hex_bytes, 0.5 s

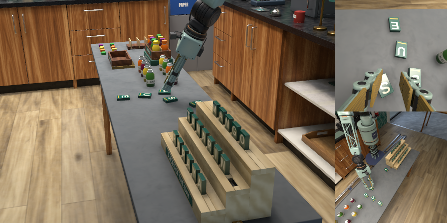R -5 562 1641, -43 88 19, 12 -15 98, 40. Camera 642, -1 39 92, 100 2 0

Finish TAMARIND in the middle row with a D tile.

79BB629599B3950870C60
